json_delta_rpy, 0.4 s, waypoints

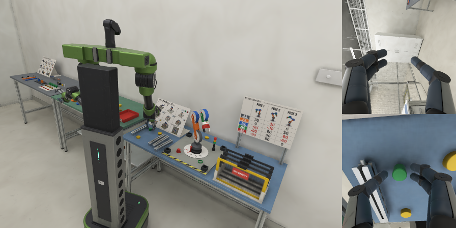R 597 -38 806, 0 0 -100, -30 -96 0, 46, tips 0 -32 145, 12 31 146, -12 31 147. L 180 661 1175, 22 97 -7, -2 -7 -100, 49, tips 0 34 146, 12 -33 146, -12 -32 146. Base. Camera -1142 -796 1842, 87 27 -41, 33 -94 6

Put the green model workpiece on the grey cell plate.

{"right": {"position": {"x": -0.4, "y": 0.1, "z": -0.4}, "grip": 0.25, "thumb": {"thumb_x": 0.0, "thumb_y": 8.3, "thumb_z": 0.0}, "index": {"index_x": 0.0, "index_y": -6.8, "index_z": 0.0}, "middle": {"middle_x": 0.0, "middle_y": -8.2, "middle_z": 0.0}}, "left": {"position": {"x": -0.1, "y": -0.1, "z": 0.0}, "thumb": {"thumb_x": 0.0, "thumb_y": -0.1, "thumb_z": -0.4}, "index": {"index_x": 0.0, "index_y": -0.3, "index_z": 0.0}, "middle": {"middle_x": 0.0, "middle_y": -0.3, "middle_z": 0.0}}}
